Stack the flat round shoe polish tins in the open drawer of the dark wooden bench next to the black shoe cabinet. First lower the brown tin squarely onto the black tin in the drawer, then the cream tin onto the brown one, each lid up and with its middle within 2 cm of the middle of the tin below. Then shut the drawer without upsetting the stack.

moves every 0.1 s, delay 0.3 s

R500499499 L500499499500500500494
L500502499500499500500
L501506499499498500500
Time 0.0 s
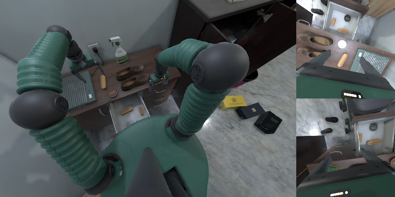C567 R517659335500600500412500452110e534540278 L415632335500600500412500452110e437556261

L502515500498496499500
L503525502497494498500
R500498499 L503535503496491497500
L504542503495489496500
L505546503495488495500
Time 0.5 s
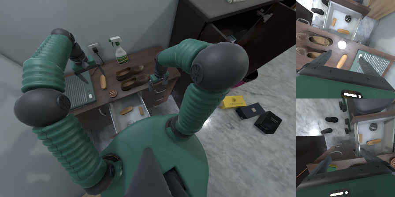C567 R517659335500600500412500452110e534540278 L415637336501600498414500448104e437557262

L505548504495488495500
L504547504495488495500
L504547503495488495500
L504543503496489496500
L504537503497490496500
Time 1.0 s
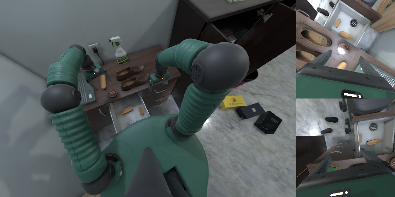C567 R517659335500600500412500452110e534540278 L418661338511599489427500432104e434570273

L504527502498492497500
L503517501499495498500
L502508500
hold
hold
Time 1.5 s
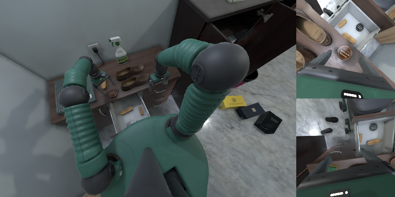C567 R517659335500600500412500452110e534540277 L420682340520597484441499420104e430587281

hold
hold
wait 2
L499497498
hold
hold
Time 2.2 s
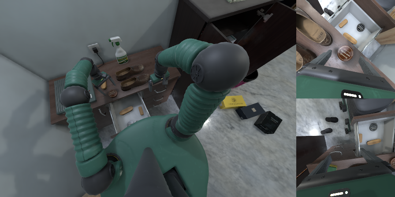C567 R517659335500600500412500452110e534540278 L420682341521597485441500419104e430588282

L500499498
L501503498
L501509498
L502519497
L503526496
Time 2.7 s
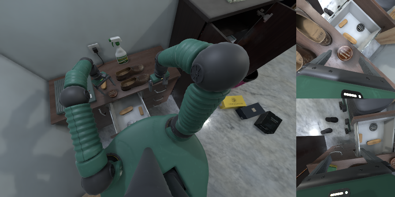C567 R517659335500600500412500452110e534540278 L420682340520597485441500419104e429587281

L503526496
L503522496
L502516497
L502510498
L501504499
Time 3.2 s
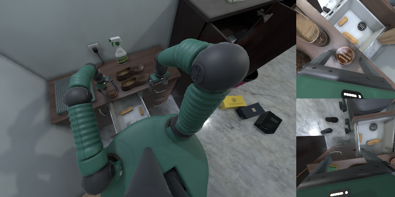C567 R517659335500600500412500452110e534540278 L421694339521597484441500419104e429592283

L500501499
hold
L500498499500500500460
L500498499500500500460
L500499499501500500460
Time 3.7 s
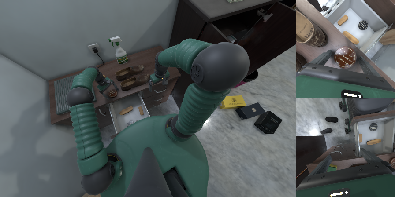C567 R517659335500600500412500452110e534540278 L422698339521597484441500419104e429594284

L500499498501500500460
L500499498500500500490
L500499499500500500490
L500499499500500500490
hold
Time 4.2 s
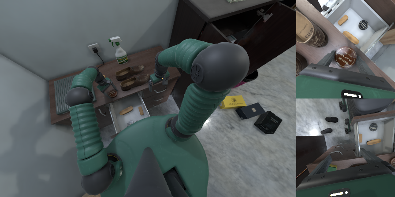C567 R517659335500600500412500452110e534540278 L422698339520597485441500419080e429594284

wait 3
L502496495
L505492490
L510486481500501500500
L514482473500502500500
L519484464500503500500
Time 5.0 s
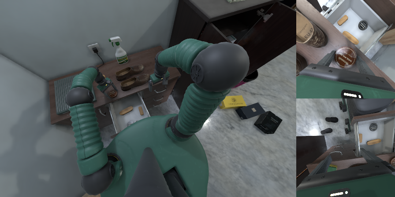C567 R517659335500600500412500452110e534540278 L422698338520597485441500419079e429593283

L523490458499504499500
L524501455499504499500
L523511456499504500500
L522522460500504500500
L520530465500504500500
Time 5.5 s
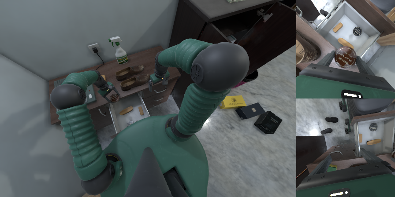C567 R517659335500600500412500452110e534540278 L430692323520597485438500422079e433575276

L519536469499503500500
L517539473500503500500
L516542475500504500500
L515543477500504500500
L514542479
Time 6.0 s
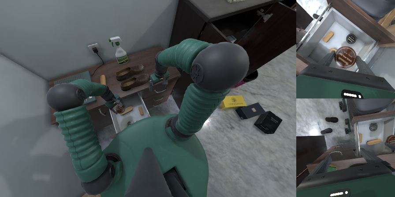C567 R517659335500600500412500452110e534540278 L442706304519597482432500426079e436572276

L513540481501502500500
L511537482
L509532485
L506523489
L504513493
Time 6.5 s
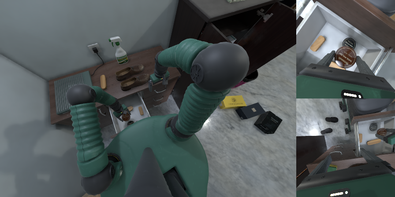C567 R517659335500600500412500452110e534540278 L450729292518597481428500430079e436588284

L502505497
hold
hold
L500498499
L500499498
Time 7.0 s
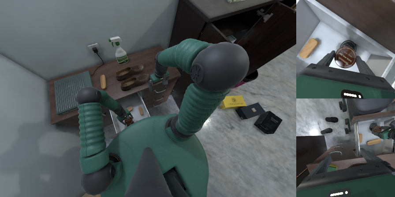C567 R517659335500600500412500452110e534540278 L453741287518597482428500431079e436598287

L502501495
L505504491
L508508486500501500500
L509510483
L507511486
L505511491
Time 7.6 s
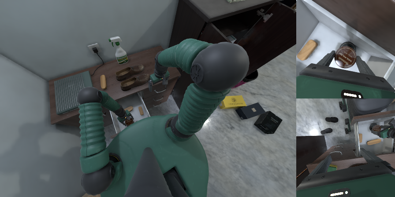C567 R517659335500600500412500452110e534540278 L455742285518597482428500431079e436599287

L502509495
L500506498500500500510
L500503499
L500500500
hold
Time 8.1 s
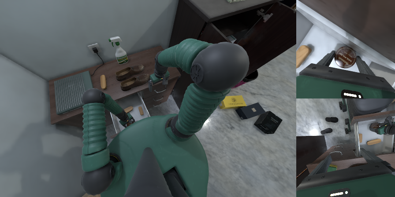C567 R517659335500600500412500452110e534540278 L457748280518597481427500431079e437604288

hold
hold
R501500504501501500494 L499493500
R504502511502501501500 L497487501
R508505522504502502500 L496479503
R511507533506503503500 L495472503500501499460
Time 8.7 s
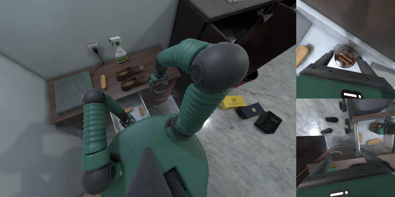C567 R517659335500600500412500452110e534540278 L457749280518597481427500431089e437605289

R514509542508504503500 L493463500498504498460
R516510547509505504500 L490456495497507498460
R517511549509505504500 L489451489496510497460
R517511550509505503500 L488449483495512496460
R517510550510505503500 L488450478494513496460
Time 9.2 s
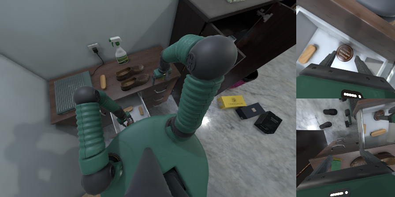C567 R522663352496599509410500457104e534542286 L455734281518596479425500434064e436594286

R517510550510505503500 L489452474493513497472
R517510550510505503500 L491457466493513497500
R517510550510505503500 L494463459493514497500
R516510550510505503500 L498477452493514497500
R516510550510505503500 L501492449492514497500
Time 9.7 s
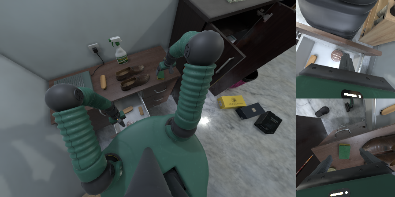C567 R531670379491597524406500466104e538550302 L449709271518593467412500452000e434572274

R516510550510505503500 L501511452493511498500
R516510550511505502500 L499526459495508499500
R516511550511505502500 L497533467497505500500
R515510549510505502500 L496533475499503500500
R514508545509505502500 L496525484
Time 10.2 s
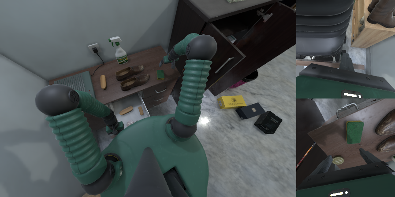C567 R540677406489591540403500474104e545562317 L448705247513588454404500473000e435566271

R513506538508504501500 L497515491
R509503527507503501500 L498506495
R505501516505502501500
R501499507
hold
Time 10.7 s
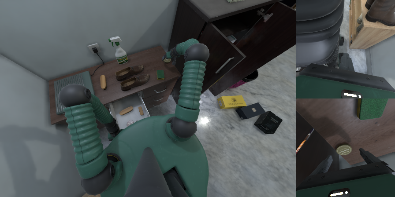C567 R548683429490584554402500482104e550579327 L447719237512587451403500476000e433582280

hold
hold
hold
hold
R500497498
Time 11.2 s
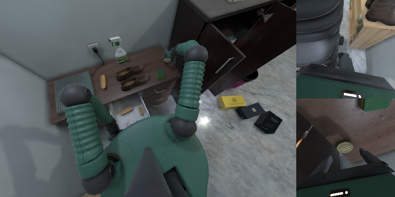C567 R548683432490582556401500484104e551582329 L446719237512587452403500476000e433582280

R500496498
R499496498
R499497498
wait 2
R500502500
R499507503
R498516506
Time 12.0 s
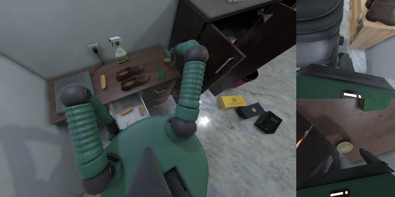C567 R548683432490582557401500484104e551582329 L446719237512587452403500476000e434582280

R497523509
R498524509
R498520508
R498514505
R498509502
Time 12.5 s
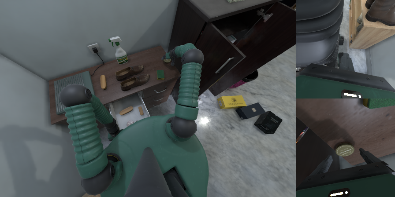C567 R548691435490582556401500484104e551589332 L446719237512587452403500476000e434582280

R499503500
hold
hold
R500498499501500500460
R500498499500500500460
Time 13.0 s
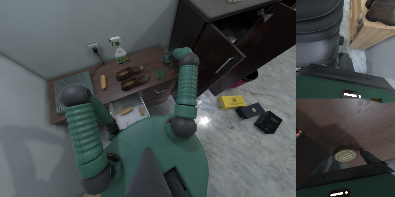C567 R547698438490582556401500484104e550597335 L446719237512587452403500476000e433582280

R500498499500500500460
R500498499500500500460
R500498498500500500460
R500498498500500500490
R499498499500500500490
R499498499500500500490
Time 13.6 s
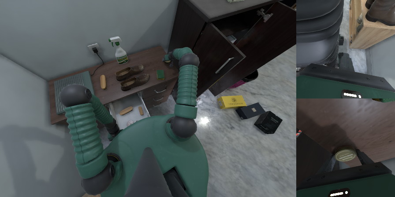C567 R547698438490582557401500484078e550597335 L446719237512587452403500476000e433582280

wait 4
R498495494500498500500
R495492489500496500500
R493487484500493500500
R491483480500489500500
R489481476500486500500
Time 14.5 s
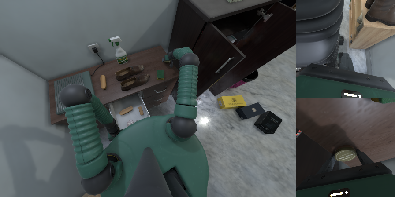C567 R547698437490582556402500483078e551596334 L446719237512587452403500476000e434582280

R487481473500483500500
R486480470500482500500
R485481468500481500500
R485483466500480501500
R485485466500480501500
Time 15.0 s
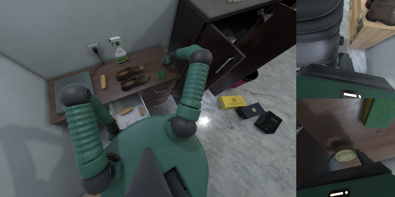C567 R542691427479582553407501462078e560586329 L446719237512587451403500476000e433582280

R485488465500481501500
R485491465499481500500
R485494465499481500500
R485496465500480500500
R485497465500480501500
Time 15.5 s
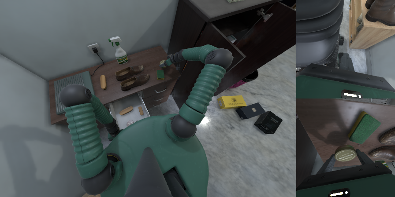C567 R534683410462582543426501433078e572578320 L446719237512587452403500476000e433582280

R486498464500481501500
R486498464500481500500
R485499464499481500500
R485500464499481500500
R486501464500481500500
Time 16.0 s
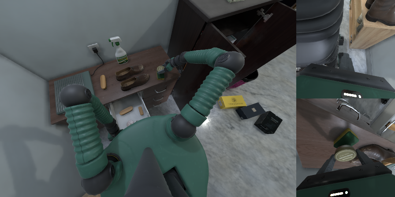C567 R526682391449582527454501411078e580577314 L446719237512587452403500476000e433582280

R485502464500481500500
R485503464500481500500
R485505464500481500500
R484508464499481500500
R483510464499481500500
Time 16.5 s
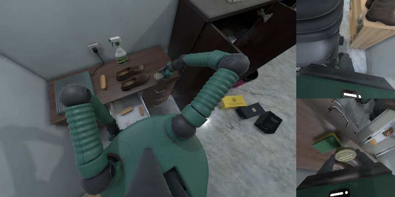C567 R519683373443582508487501401078e583577312 L446719237512587452403500476000e433582281

R484511465500481500500
R484511464500481500500
R483512464500481500500
R482513465500481500500
R482513466500482500500
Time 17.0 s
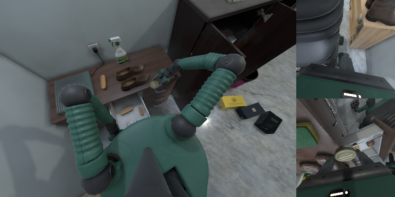C567 R511688354444582487522500403078e582580314 L446719237512587452403500476000e433582281

R482513466500482500500
R482514467500481499500
R481515467500481499500
R480516468500481500500
R480516469500481500500
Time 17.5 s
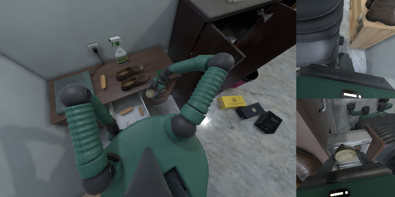C567 R502696336451582469554501416078e576584321 L446719237512587452403500476000e433582281

R480516469500481500500
R480516469500482500500
R479515470501482500500
R478514471501481500500
R478514470500481500500
